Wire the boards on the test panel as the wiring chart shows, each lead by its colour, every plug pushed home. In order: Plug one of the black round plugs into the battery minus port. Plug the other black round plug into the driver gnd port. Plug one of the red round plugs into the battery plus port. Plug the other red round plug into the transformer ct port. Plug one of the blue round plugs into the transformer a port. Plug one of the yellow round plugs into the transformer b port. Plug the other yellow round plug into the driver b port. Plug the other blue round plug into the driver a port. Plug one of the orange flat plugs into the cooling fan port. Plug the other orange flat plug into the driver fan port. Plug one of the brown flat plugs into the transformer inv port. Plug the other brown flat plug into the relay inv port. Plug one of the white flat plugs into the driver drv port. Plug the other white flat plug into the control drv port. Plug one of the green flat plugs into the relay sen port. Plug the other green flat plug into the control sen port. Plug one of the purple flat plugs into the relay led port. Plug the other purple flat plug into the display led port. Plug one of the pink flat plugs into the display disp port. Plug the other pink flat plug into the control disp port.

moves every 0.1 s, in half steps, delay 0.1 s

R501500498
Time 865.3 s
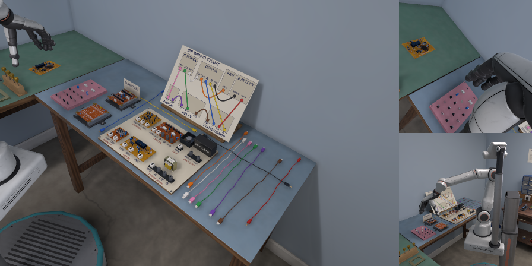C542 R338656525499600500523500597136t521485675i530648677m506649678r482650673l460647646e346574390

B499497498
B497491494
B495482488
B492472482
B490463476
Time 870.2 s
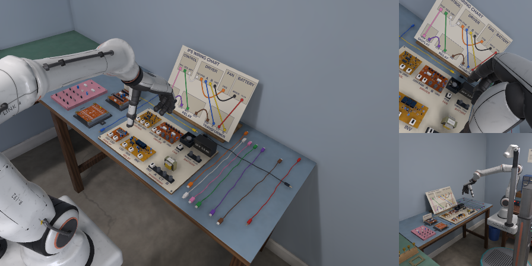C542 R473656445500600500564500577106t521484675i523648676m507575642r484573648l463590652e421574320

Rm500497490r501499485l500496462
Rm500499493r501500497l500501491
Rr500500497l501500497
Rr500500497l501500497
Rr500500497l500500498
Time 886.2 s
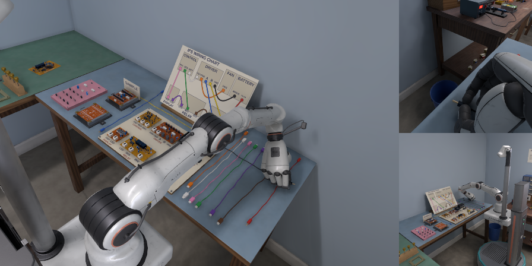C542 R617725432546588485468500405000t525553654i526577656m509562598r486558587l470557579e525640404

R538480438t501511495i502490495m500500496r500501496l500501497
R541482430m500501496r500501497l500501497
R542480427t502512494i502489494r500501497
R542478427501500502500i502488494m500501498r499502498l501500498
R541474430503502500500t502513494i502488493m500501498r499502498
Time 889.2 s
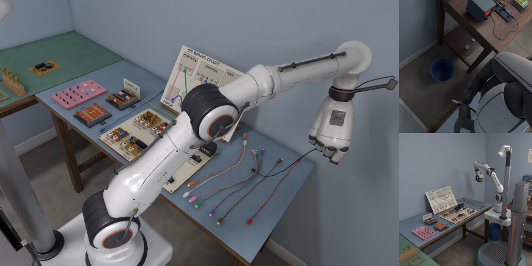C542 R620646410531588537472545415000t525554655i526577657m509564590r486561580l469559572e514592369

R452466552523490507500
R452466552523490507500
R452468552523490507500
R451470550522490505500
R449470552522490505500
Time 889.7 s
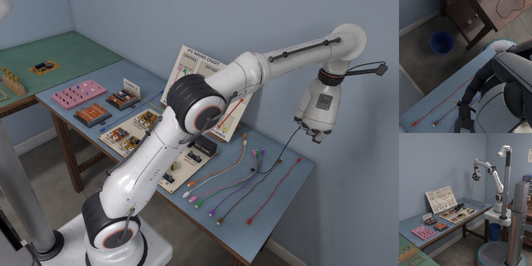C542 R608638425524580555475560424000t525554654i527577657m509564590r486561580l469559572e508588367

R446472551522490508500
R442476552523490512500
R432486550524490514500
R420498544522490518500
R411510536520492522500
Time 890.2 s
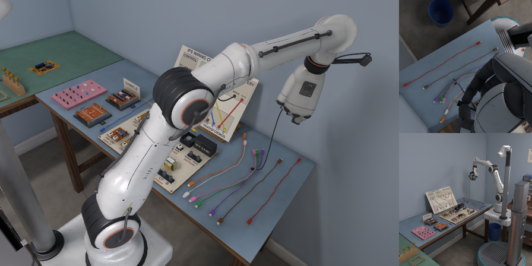C542 R592631440512568572476572435000t525554654i527577657m509564590r486561580l469559572e501583365

R406524530519492526500
R407532522518494529500
R407534519517496530500
R404536519517496533500
R404538519517498533500
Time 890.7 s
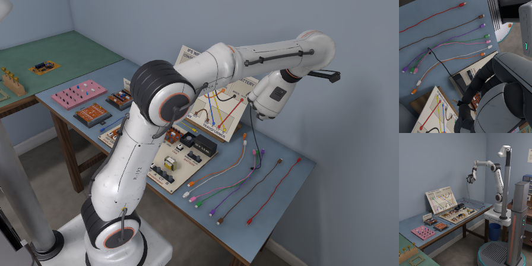C542 R567637450494555584462576448000t525554654i527577657m509564590r486561580l469559572e491578360

R404538519515500531500
R404540519514500533500
R411546518511500535500
R420554516509502536500
R430564513506506536500
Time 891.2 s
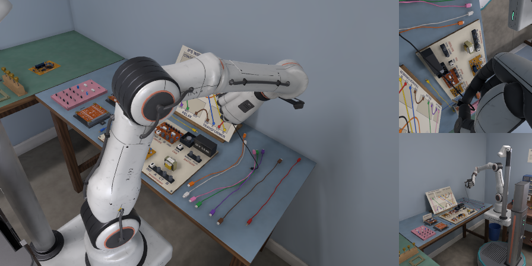C542 R541647457481538590440568459000t525554654i527577657m509564590r486561580l469559572e485576357

R442570508503508536500
R453574505502510537500
R461572503501512536500
R464576501499514534500
R467574501498514533500
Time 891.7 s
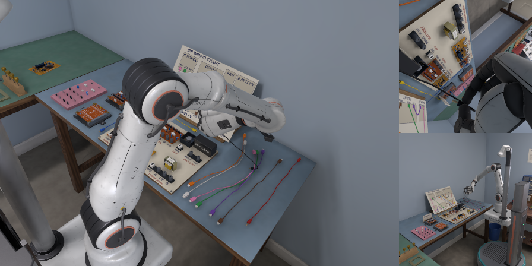C542 R525666460480527594415543469000t525554654i527577657m509564590r486561580l469559572e491579362

R467576501497516534500
R466576502497516534500
R466576502495516532500
R467576501493518529500
R476572499494514521500
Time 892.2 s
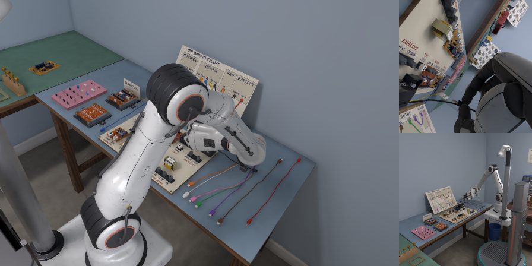C542 R518685462486524596403516481000t525554654i527577657m509564590r486561580l469559572e500584368

R483564498496510514500
R490540498496504508500
hold
hold
Rt504523487i504480487m500500499r499501499l500500499
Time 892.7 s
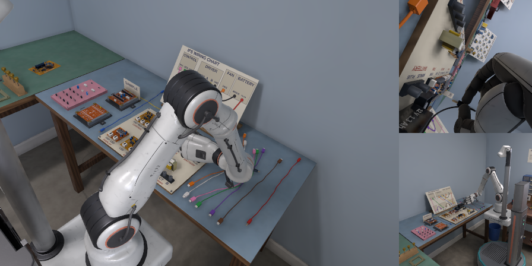C542 R514698462490526596401504489000t525554654i527577657m509564590r486561580l469559572e507589373

Rt504519489i503484490m500501497r499501497l500501498
Rt503514492i502488493
Rt502512493i502490494r500501499
Rm500500501l501500501
hold
R500506500501500502500r500500501l501499501
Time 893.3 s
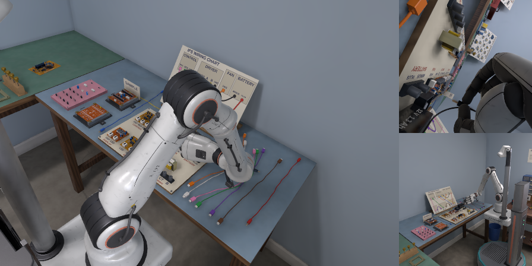C542 R514698462490527596401504488000t526554654i526577657m509565587r486562578l468560571e507589373

R501526502501500504500
R504542502501500504500
R504542502501500504500
R503534500t502515492i502488493m500499501
R502528499t502513493i502489494
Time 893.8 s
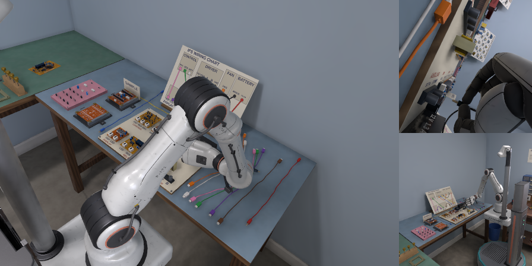C542 R515707463488526596401500488000t526554654i526577657m509565588r486562579l469559572e512595377

R499522498
R499518498
R499514498
hold
Rt502515492i502488493
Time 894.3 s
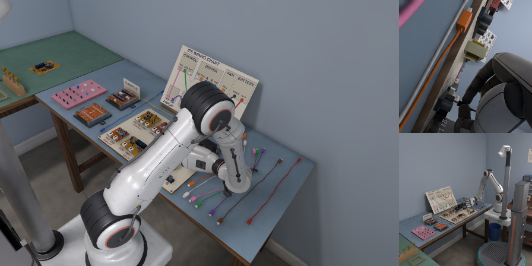C542 R515712463489525596401501488000t525554654i526577657m509564589r486562579l469559572e516599379

Rt503517491i503485492
Rt503520489i503483490
R499502498t504524486i505479487
R499506498t504526484i504476484
R500510497i503475483
R499512498
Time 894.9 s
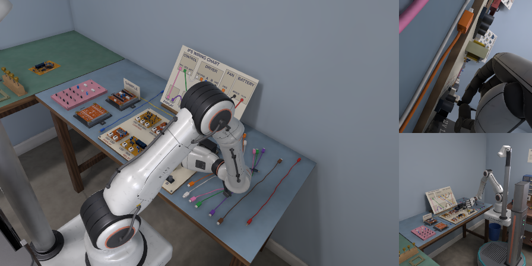C542 R515713463489526596401501488000t525554654i526577657m509564589r486562579l469559572e516599379

R499514498
R499516498
R499516498
hold
Rt504525485i505475482
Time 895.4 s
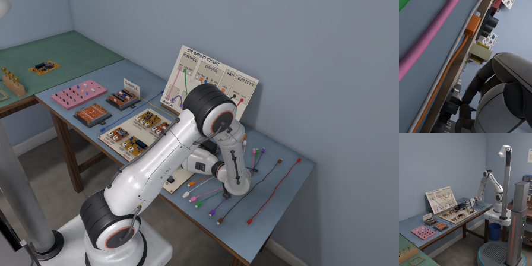C542 R515714463489525596401500489000t524555654i526578657m509564589r486562579l469559572e518601380

R499510498500500500500
hold
hold
R497506500t503517491i503482489
R497502500t501504498i501495498
Rt500499500i499501500
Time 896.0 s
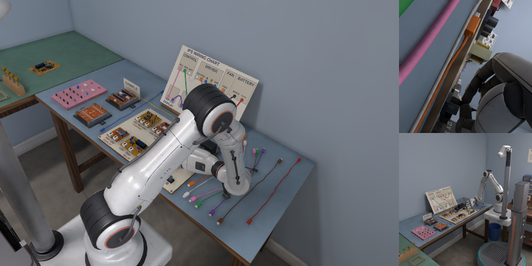C542 R515714463489526596401500489000t524554655i528578657m509564589r486562579l469559572e517601380

R499504498t500498500i499502500
Rt500498500i499503500
R499498498t500497500i500503500
R501490489t500494500i499508500m500499504r500499502l500499502
R502482477t501494500i499507499m500498509r500495505l501497507
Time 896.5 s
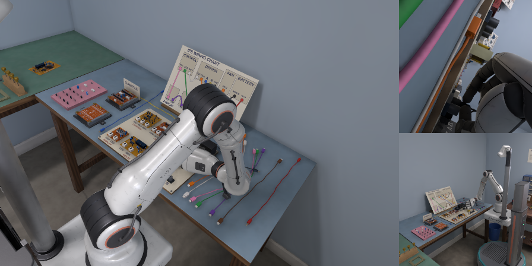C542 R515714462489526596401500489002t523550655i526583657m509563590r486561579l469559572e518600379

R503470472t501496500m500497511r500498507l501498505
R503462472m499499510r500496507l501498508
R503452472m499500507r500499509
R501448473i500499500m500500503l501499506
R502464483i500499500m500501503l501500503
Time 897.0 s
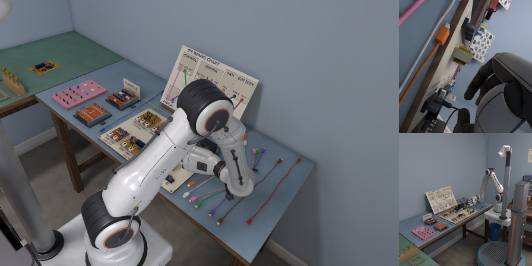C542 R516704454490526596401501489007t524546654i525588657m509561603r486557592l469556583e512592371

R499488496r500500502
R500498500r500500501
hold
hold
hold
hold
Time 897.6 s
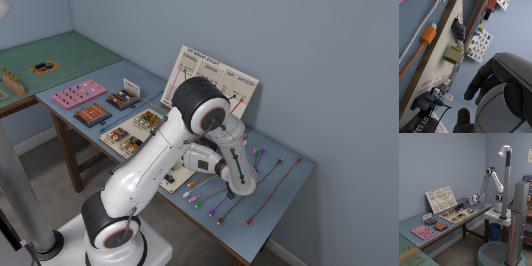C542 R516702454489526596401500489007t524546655i525588657m509562605r486557594l470556584e511591371

R500500500
hold
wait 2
R520498499489494493500
R540496501477488485500
R547496503472486482500
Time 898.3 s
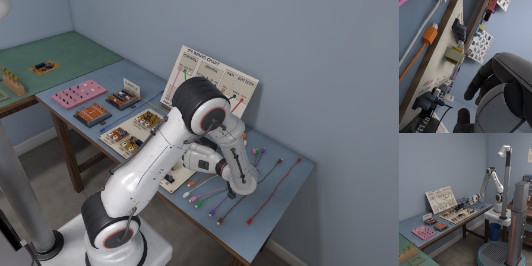C542 R519702454487531594401503486007t524546655i525588657m509562605r486557594l470556584e510591370

R548496505472486479500
R548496505472486479500
R547496503474488480500
R547496503474488480500
R547496503474486480500
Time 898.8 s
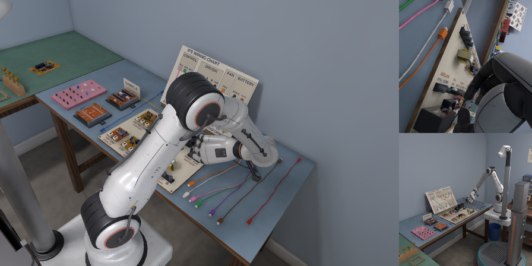C542 R531703454483554583405514472007t524546655i525588657m509562605r486557594l470556584e508590372

R548496505474486480500
R545498505474488480500
R545498505472488479500
R545498505472486479500
R545496505474486480500
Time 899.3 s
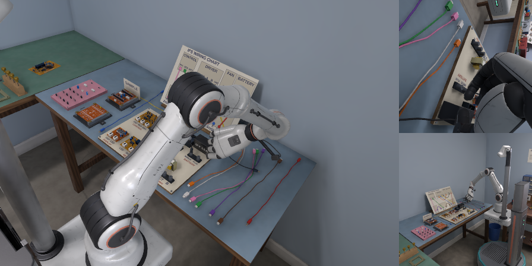C542 R544704455485575564413521455007t524546655i525588657m509562605r486557594l470556584e509593378

R545498505474488480500
R544498503472488479500
R545498505472486479500
R545498505474486480500
R545500505474488480500
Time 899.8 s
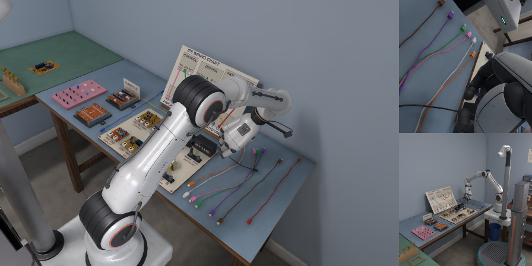C542 R557704455494591541424523439007t524546655i525588657m509562605r486557594l470556584e512600387

R542502504474488480500
R542504504472486479500
R542508504474486480500
R542512504474486480500
R541518503474486480500
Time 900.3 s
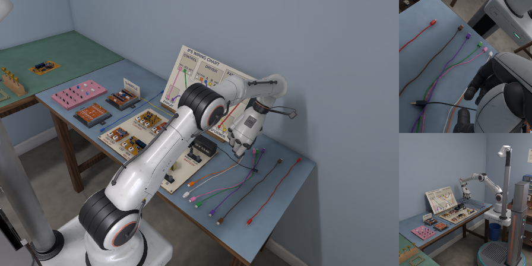C542 R570705455507598517437518425007t524546655i525588657m509562605r486557594l470556584e515613398

R538522502471486480500
R534530503471486480500
R531536503472486479500
R523542502472484479500
R516542500475486482500
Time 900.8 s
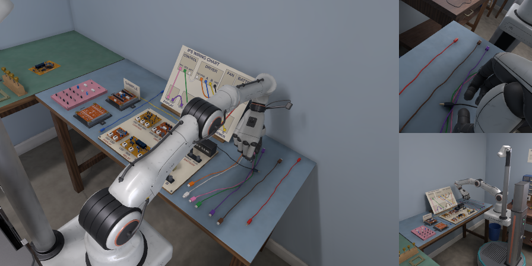C542 R582711455524597494450507414007t524546655i525588657m509562605r486557594l470556584e516632409

R504528499484492487500
hold
R499498498
hold
hold
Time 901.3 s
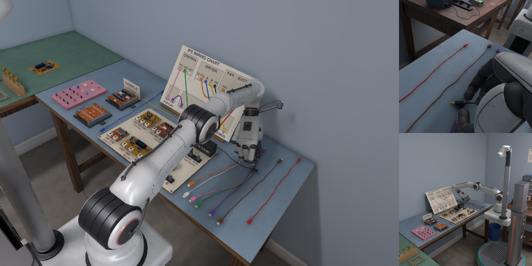C542 R584717454534593484456501410007t524546655i525588657m509562605r486557594l470556584e515641414

hold
hold
R499498496
hold
R499498496
hold
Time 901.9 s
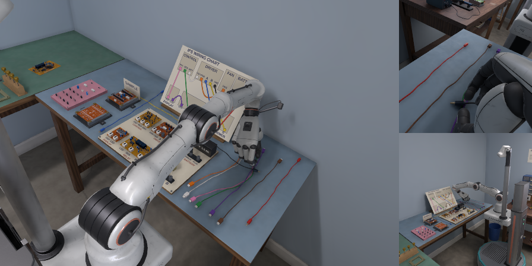C542 R584717454533593484456501410007t524546655i525588657m509562605r486557594l470556584e515640413

hold
R499514480503496510500
R501530463508494519500t500501500i500499500
R501534463508496516500
R498530478506498511500
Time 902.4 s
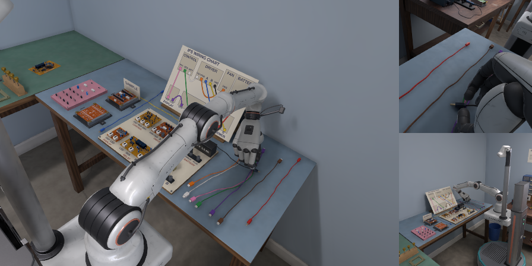C542 R584721451527595487458500409007t524546654i525587657m509562605r486557594l470556584e516636411

R496526493
R499522496
hold
hold
Rt500499501
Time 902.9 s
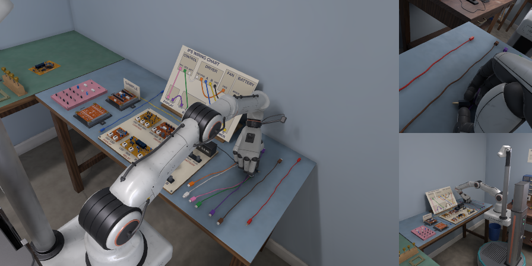C542 R584727449523597490459501409006t524547654i525587657m509562605r486557594l470556584e517635410

hold
Rt500502501i500496500
Rt500503501i500495500
Rt500504501i500495500
Ri501494500
